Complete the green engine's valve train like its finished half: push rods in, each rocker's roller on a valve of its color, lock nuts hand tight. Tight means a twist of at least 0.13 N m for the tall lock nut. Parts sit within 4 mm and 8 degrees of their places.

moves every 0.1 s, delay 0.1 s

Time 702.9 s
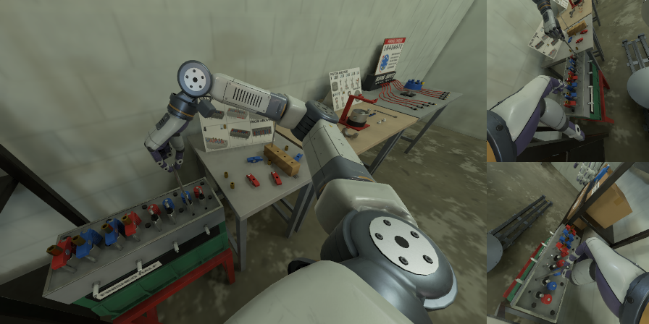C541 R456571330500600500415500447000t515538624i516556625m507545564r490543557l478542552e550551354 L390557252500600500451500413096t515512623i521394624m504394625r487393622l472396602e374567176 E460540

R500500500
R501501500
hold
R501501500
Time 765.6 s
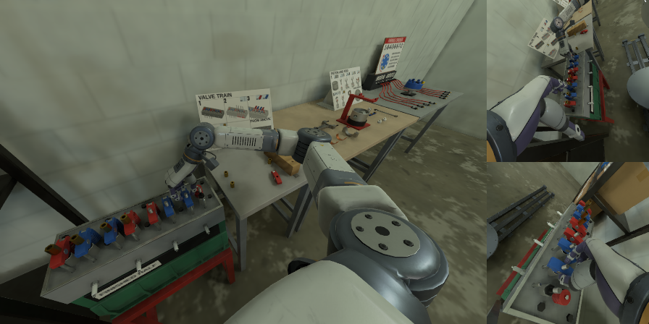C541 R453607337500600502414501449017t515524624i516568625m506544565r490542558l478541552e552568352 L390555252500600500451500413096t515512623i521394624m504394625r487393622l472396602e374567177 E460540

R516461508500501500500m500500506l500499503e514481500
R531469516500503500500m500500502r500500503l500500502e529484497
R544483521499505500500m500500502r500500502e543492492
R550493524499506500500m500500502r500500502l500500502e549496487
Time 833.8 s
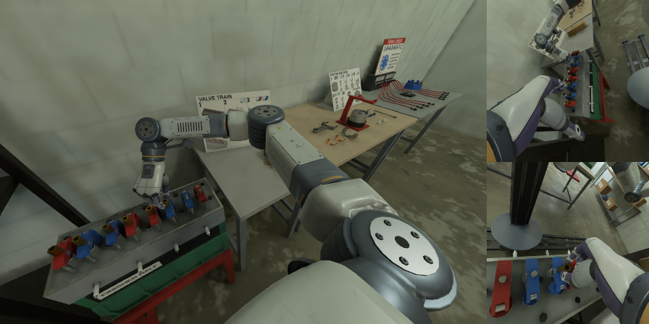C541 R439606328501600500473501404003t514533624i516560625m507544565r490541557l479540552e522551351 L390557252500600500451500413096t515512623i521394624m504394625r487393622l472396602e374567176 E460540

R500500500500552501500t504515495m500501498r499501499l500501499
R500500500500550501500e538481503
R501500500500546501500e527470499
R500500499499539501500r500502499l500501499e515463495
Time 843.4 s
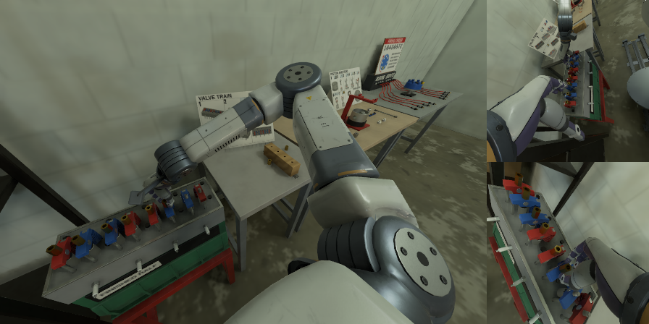C541 R440606328501600501403501526012t515528624i516566625m506544573r490541562l479539558e536528350 L390557252500600500451500413096t515512623i521394624m504394625r487393622l472396602e374567177 E460540

R499499501499467501500r500500502
R499499501499469501500r500500502e509515505
R499500501499469501500r500500502e507529508
R500501501500467500500
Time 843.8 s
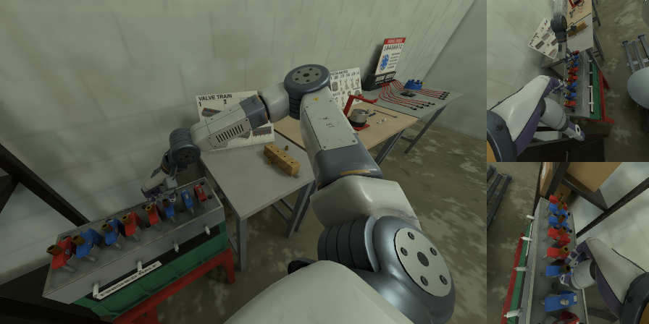C541 R440606328500600500402500479012t515528624i516566625m506543574r490541565l478539559e540534352 L390557252500600500451500413096t515512623i521394624m504394625r487393622l472396602e374567177 E460540

R500500501500466500500
R500500501500462500500r500500501
R500501500500457500500
R500501499500452500500e468521499
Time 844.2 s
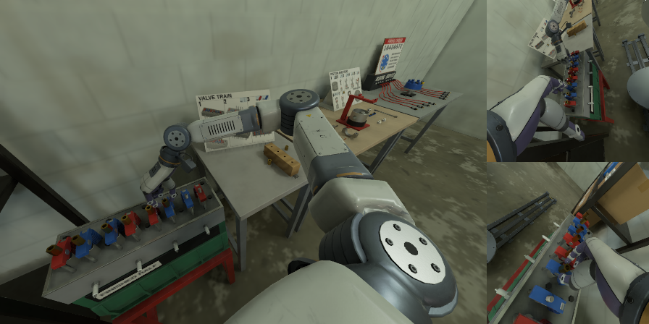C541 R440606328500600500428500431012t515528624i516566625m506543574r490541566l478539559e535547353 L390556252500600500451500413096t515512623i521394624m504394625r487393622l472396602e374567177 E460540

R499500499500449500500
R499500500500447500500e453508491
R499500500500446500500 Le500499500
R499500500501447500500
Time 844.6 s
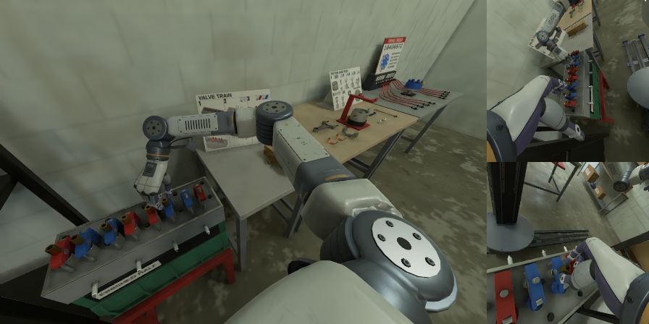C541 R440605328499600499506499400012t515528624i516566625m506543574r490541566l478539559e517551350 L390556252500600500451500413096t515512623i521394624m504394625r487393622l472396602e374568177 E460540

R500500499501447500500t500501500
R500501500501454499500t500505500i500496500
R499500501501463499500
R500501501502476499500t500505500i500496500
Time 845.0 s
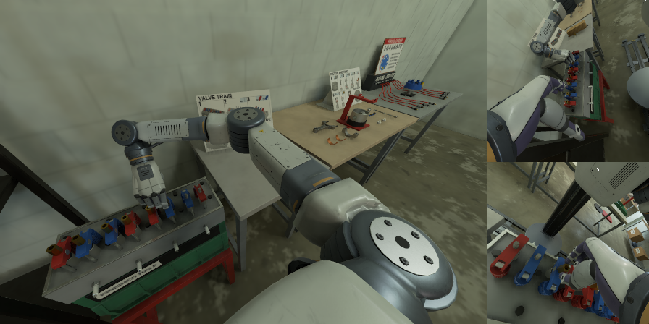C541 R440606328499600498558499419007t515531624i516563625m506543574r490541566l478539559e502552344 L390557252500600500451500413096t515512623i521394624m504394625r487393622l472396602e374567177 E460540

R501500500502487499500t500504500i500496500e492496495
R500500500501494500500t500499500i500496500 Le500500501
Rt500504499i500497499
Rt501511497i501492497m500500498r500500498l501501498
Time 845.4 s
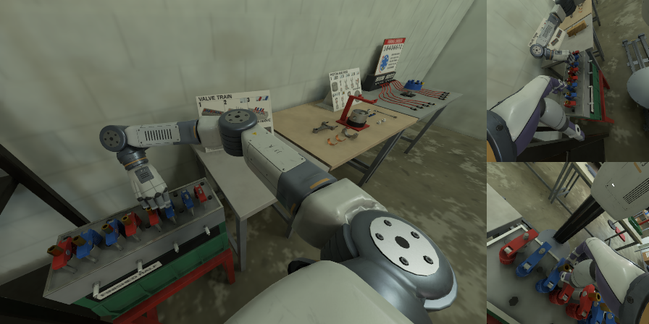C541 R439606328500600499568500427005t515532625i515561625m506543574r490541566l478539559e499552342 L390556252500600500451500413096t515512623i521394624m504394625r487393622l472396602e374567177 E460540

Rt502518494i503486495m500500497r500500497
Rt502517494i503485494m500500497r500500497l501500497
R501499500500507500500t502517494i503483494m500500497r500500497l500500498e503495502
R501499500500518500500m500500497r500500497l500500498 Le500499500
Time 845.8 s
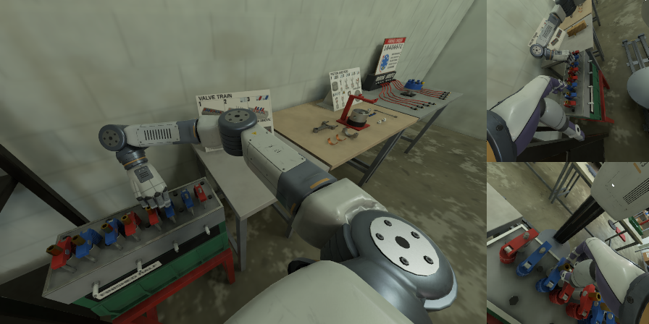C541 R440605328500600500563500422003t515534624i517560625m506544570r490541562l479540556e500550343 L390556252500600500451500413096t515512623i521394624m504394625r487393622l472396602e374567177 E460540

R500499500500532500500i502484494m500500497r500500497l500500498
R500500500500544500500m500500497r500500497l501501498
R501500500500551500500
R500499500500553500500m500500497r500501497l500501498e549499517
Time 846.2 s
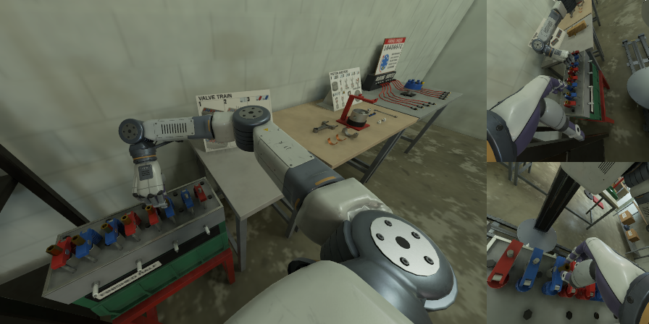C541 R439606328501600501503500400003t513534624i516560625m506544567r490541559l479540554e512552348 L390557252500600500451500413096t515512623i521394624m504394625r487393622l472396602e374567176 E460540

R500499500500554501500
R500500500500553501500t505517494m500500497l500500498e548489510
R501500500500552501500
R500499500500552501500m500501498r500501499l500501499e539478503
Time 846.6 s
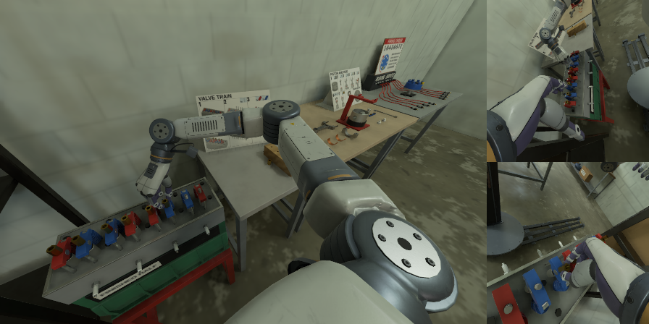C541 R439605328501600501432501427003t514534624i516560625m507544564r490541557l479541552e531547353 L390556252500600500451500413096t515512623i521394624m504394625r487393622l472396602e374567177 E460540

R500499499499547501500e528468499
R501499499500540501500
R500499499500535501500e506463492
R500499499500533501500
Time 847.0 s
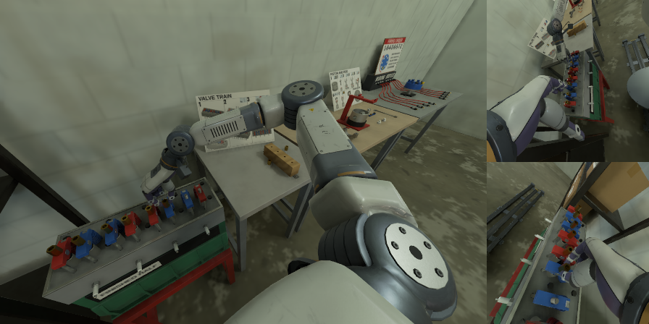C541 R440606328500600499403500476004t514533624i516560625m506545563r490542556l478542551e539534351 L390557252500600500451500413096t515512623i521394624m504394625r487393622l472396602e374567176 E460540

R500499498500531500500e495474492
R500500498501530499500e497496499
R500500498501530500500i502485495r499501499e498513504
R500500499501536500500e493524506
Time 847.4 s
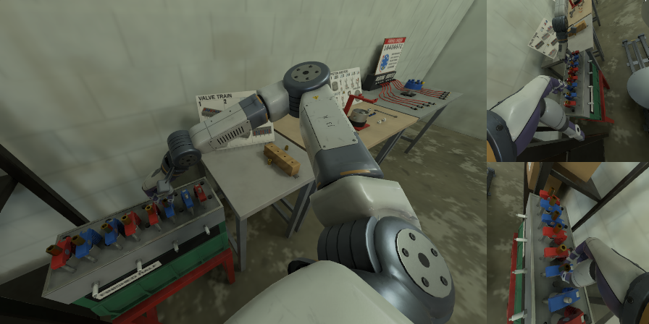C541 R440606328500600499401501515004t513534624i516560625m506545563r490542556l478542551e538531350 L390556252500600500451500413096t515512623i521394624m504394625r487393622l472396602e374567177 E460540

R500499499501546500500
R499499499501552500500
R498500499501553500500
R498500499501553499500e449498489
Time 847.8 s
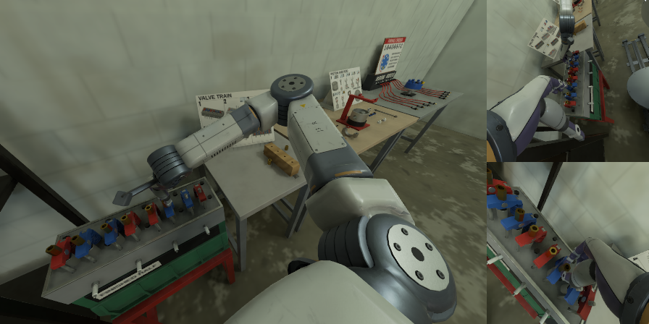C541 R440606328500600499435501576003t514534624i516560625m506545563r490543556l478542551e526535350 L390556252500600500451500413096t515512623i521394624m504394625r487393622l472396602e374567177 E460540

R499500499501553499500e447495484
R498499499501554499500t506517494e449494481
R498499499501553499500
R499499500501545499500e463498482
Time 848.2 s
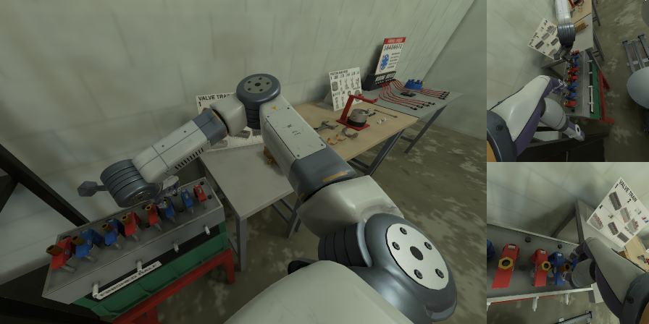C541 R440606328499600499507501600003t514534624i516560625m506545563r490543556l478542551e507535344 L390557252500600500451500413096t515512623i521394624m504394625r487393622l472396602e374567177 E460540

R499499500501535499500t506515495i502486495e473493484
R498499500501521499500t502507498i501493498
Rt499500500i500501500
R499499501500493499500t499497500i500502500
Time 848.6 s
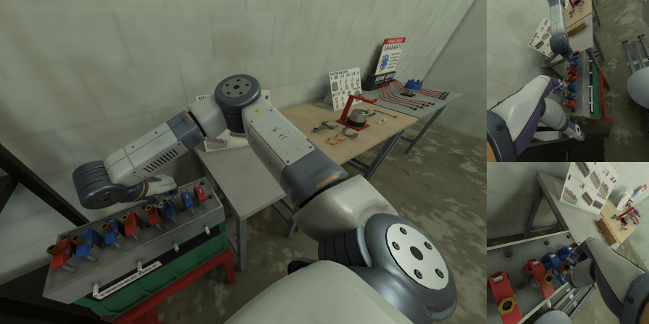C541 R440606328500600500540500592005t514533624i516562626m506545563r490543556l478542551e500533340 L390557252500600500451500413096t515512623i521394624m504394625r487393622l472396602e374567177 E460540

R499500501500481500500t500496500i500504500
R500500500500467500500e521489508
R501500500500455500500m500500501r500500501l500500501
R501499500500449500500t501498500m500499505r500498504l501498503
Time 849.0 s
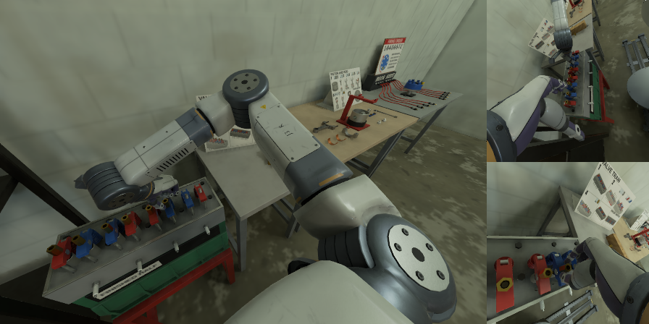C541 R440606328500600500487500599010t514530624i516566626m506545563r490543557l478542552e508530343 L390557252500600500451500413096t515512623i521394624m504394625r487393622l472396602e374567177 E460540

R500500500500448500500i499500500m500498507r500499503l500499503e544497516
R500500500500448500500m500498505r500498506l501498505
R500499500500448501500m500500506l500500503e548503512
R501500500500448501500m500501504r500500504l500500503
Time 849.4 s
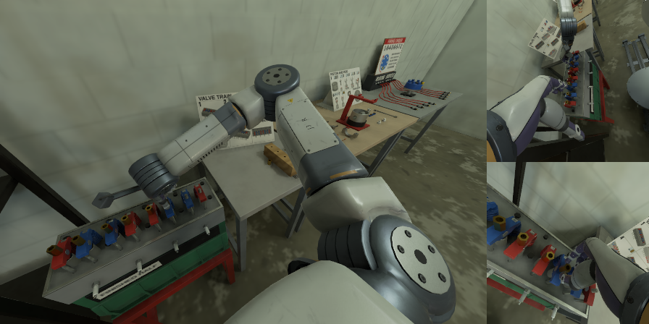C541 R440606328501600500428501570011t515528624i515566626m507542570r490540562l478540556e526530349 L390557252500600500451500413096t515512623i521394624m504394625r487393622l472396602e374567176 E460540

R501500500500449500500m500501504r500500502l500500502e537501505
R500500501499454500500r500500502e525494501
R499499501499462501500r500500502
R499499501499468501500l501500501
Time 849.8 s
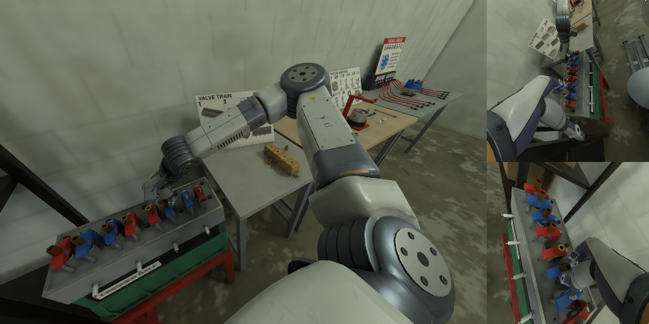C541 R440607328501600500400501505011t515528624i515566626m507543574r490540565l478540558e538529350 L390557252500600500451500413096t515512623i521394624m504394625r487393622l472396602e374567177 E460540

R499500501499469501500
R499500501500469501500e505528507
R500500501500468501500l500499501
R500501501500467500500
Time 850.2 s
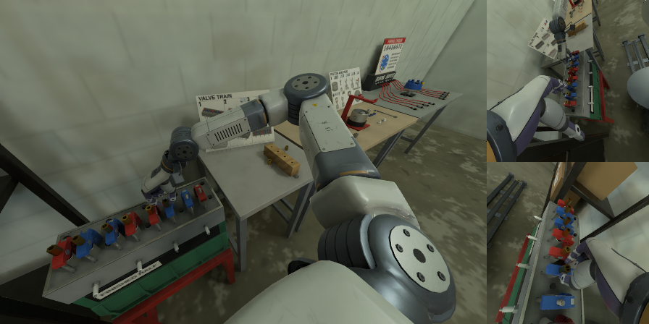C541 R440606328500600500406500466011t515528624i515566626m507543574r490541566l479539559e540539352 L390557252500600500451500413096t515512623i521394624m504394625r487393622l472396602e374567177 E460540

R500500501500462500500
R500500499500456500500
R499500499500451500500e466519498
R499501500500448500500
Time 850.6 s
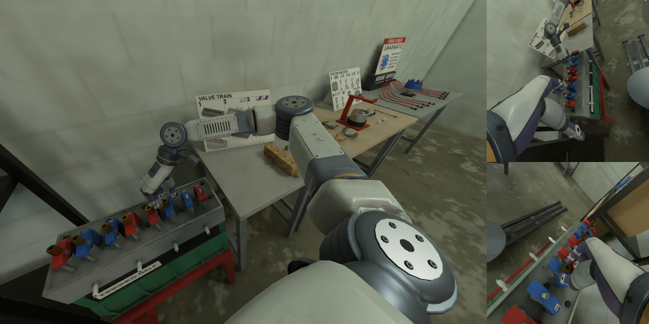C541 R440606328500600500443500418011t515528624i515566626m507543574r490541566l478539560e531549353 L390556252500600500451500413096t515512623i521394624m504394625r487393622l472396602e374567177 E460540

R499500500500448500500
R500500500500447500500e452506488
R500500499501446499500
R499500499501448499500t500501501i500497500e453496481
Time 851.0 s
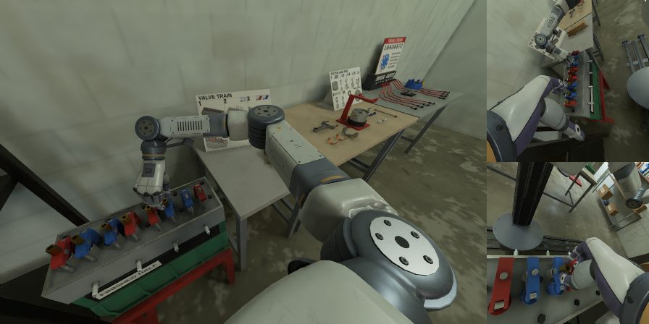C541 R440606327499600499526499404011t515528624i515566626m507543574r490541566l478539560e512553348 L390557252500600500451500413096t515512623i521394624m504394625r487393622l472396602e374567177 E460540

R499501500501455499500t500504501i500494500
R499500501502465500500t500505500
R500500501502477500500t500506500i501494500
R501500501501488499500i500498500
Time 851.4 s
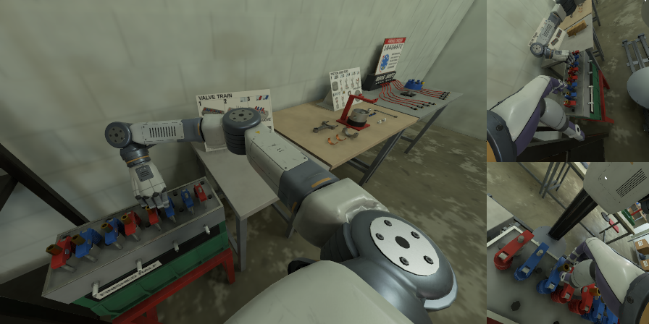C541 R440606328499600499564500424006t515532625i515561626m507543574r490541566l478539560e500552343 L390556252500600500451500413096t515512623i521394624m504394625r487393622l472396602e374567177 E460540

R501500501501495499500t500506498i501493498l501500499
Rt501513496i502487495m500500497r500500497l501500497
R500501500t502518493i503481492
Ri503482493m500500497r500500497l501500497
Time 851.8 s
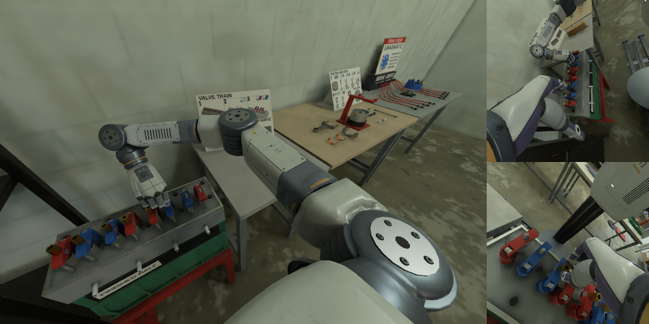C541 R440606328500600500568500427003t515533624i516559625m507543571r490540563l479539557e499552342 L390556252500600500451500413096t515512623i521394624m504394625r487393622l472396602e374567177 E460540

Rt502519494i503481493m500500497r500500497l501501497
R500500500500508500500t504527489i505474488m500500497
R500500501500519500500t504528488i506472487m500500497r500500497l500500498e513499507
R500500501500532500500t504528488m500500497r500501497l500500498 Le500500500
R500500501500544500500m500500497l500500498e535501516
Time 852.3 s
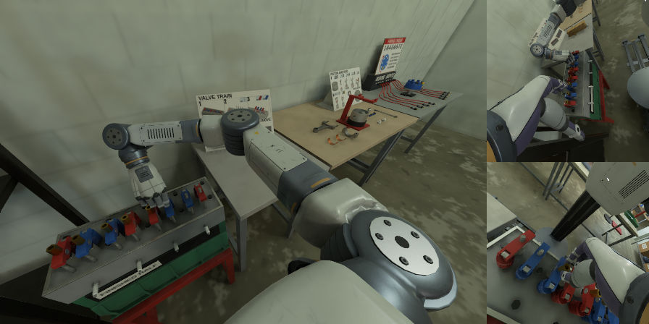C541 R440607328500600500547500412003t514534624i516559625m507544567r490540560l479539554e504553345 L390557252500600501451500413096t515512623i521394624m504394625r487393622l472396602e374568176 E460540

R500500501500551501500m500500497r500501497l500501498
R500500501500553501500m500500497e548496517 Le500498498
R500500501500553501500
R500500501500553500500m500501498r500501499l500501499e547490510
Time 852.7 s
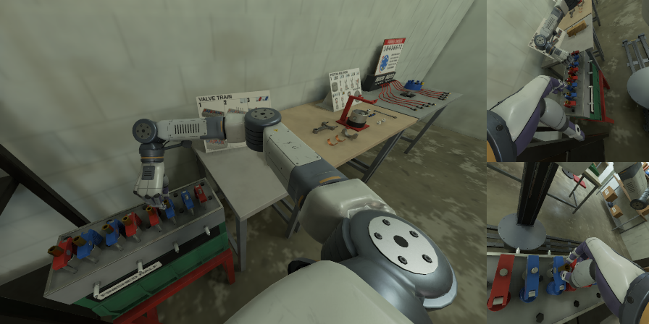C541 R439607328500600501483501401003t514534624i516559625m507544564r490541557l479540552e522552352 L390557252500600500451500413096t515512623i521394624m504394625r487393622l472396602e374567176 E460540

R500500501499553501500
R500500501500551501500e538480503
R500500501500546501500e527470499
R500500500500540501500
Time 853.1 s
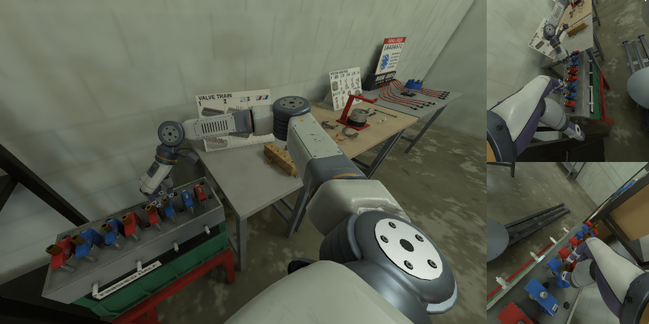C541 R439606328501600500421501439003t514534624i516559625m507545563r490542556l478541551e537543353 L390556252500600500451500413096t515512623i521394624m504394625r487393622l472396602e374567176 E460540

R500499500500536501500e508465494
R500500500500533501500
R500500500500531500500e499479495
R500500500499530499500e499500500
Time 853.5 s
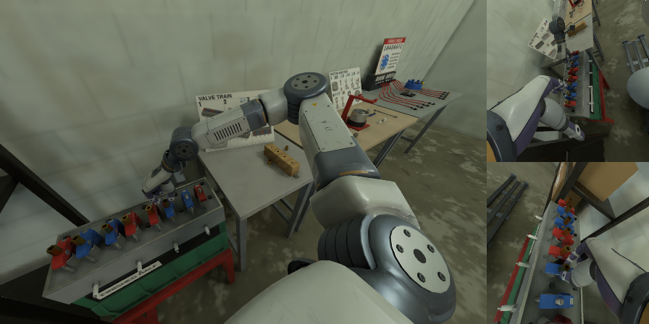C541 R440607328500600500401500486003t514534624i516559625m507545563r490542556l478541551e539531351 L390557252500600500451500413096t515512623i521394624m504394625r487393622l472396602e374567176 E460540

R500500500500531499500t506528488r499501499l500501500e498516504
R500500500500539500500e492523505
R500500500500546500500
R500500500500546500500
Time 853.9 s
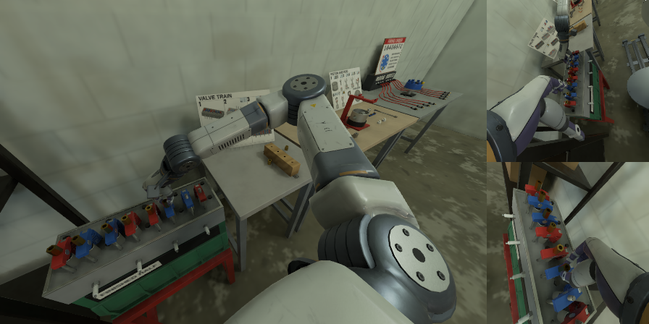C541 R440607328500600499407500537003t514534624i516559625m507545563r489543556l478542551e535537352 L390557252500600500451500413096t515512623i521394624m504394625r487393622l472396602e374567176 E460540

R500500500501544500500
R500500500501539500500
R500500500500536499500t508528488e465497492
R501500500500532499500
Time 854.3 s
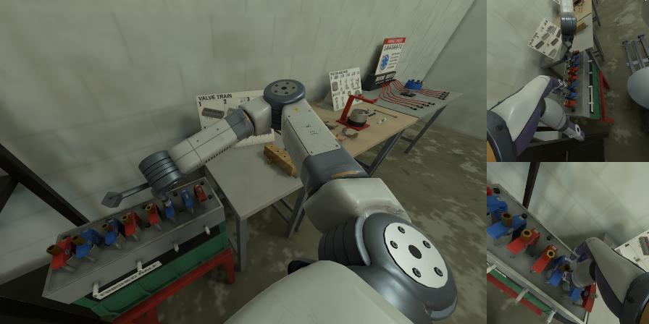C541 R440607328499600500444500583003t511534624i516559625m507545563r489543556l478542551e522537350 L390557252500600500451500413096t515512623i521394624m504394625r487393622l472396602e374567176 E460540

R501500500500527499500t511529488i505473488
R501500500500521499500e480493492
R501500499500514499500t514529488i505474488
R501500499500508499500
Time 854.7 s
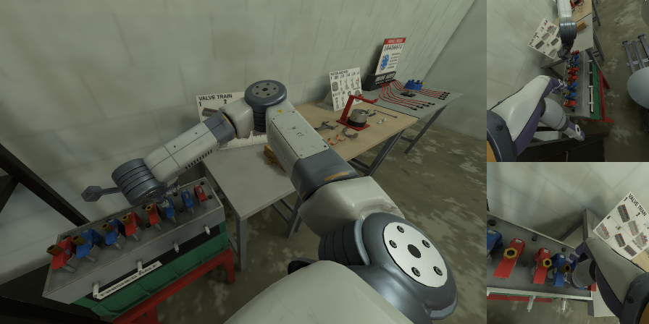C541 R440607328499600500479500598002t508534624i517558625m507545563r489543556l478542551e513535347 L390557252500600500451500413096t515512623i521394624m504394625r487393622l472396602e374567176 E460540

R501500499500504499500t516529488
hold
hold
Rt510517495i502485494
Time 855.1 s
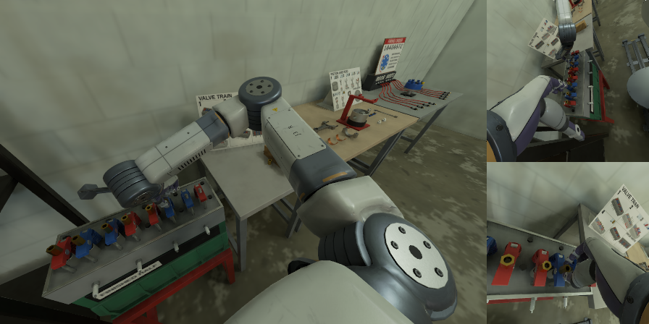C541 R440606328500600500482500598003t508534624i517558625m507545563r489543556l478542551e512536346 L390557252500600500451500413096t515512623i521394624m504394625r487393622l472396602e374567176 E460540

Rt501502500i500498500
Rt500498500i500502500
R501498499t500496500i499504500
R501491500t502493500i499507499m500500502r500499502l500499501
R501481500t503499500i499500499m500499505r500498504l501498502
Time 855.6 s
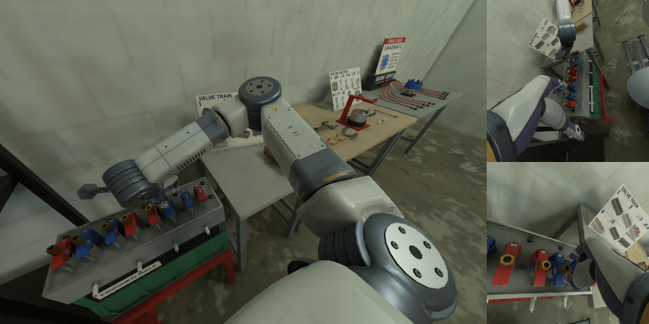C541 R440605328500600500482500598010t508529624i516563626m507545563r489543556l478542551e512535346 L390557252500600500451500413096t515512623i521394624m504394625r487393622l472396602e374567176 E460540

R504471503500499500500t504495500i499505499m500500504r500499504l500499502
R510466508500498500500t504497500i499504500m500500503l501499505e520481501
R523476520500495499500t504497500m499500502r500499505l501499505e538486507
R536488530501491499500m499500502l500500503e554496511
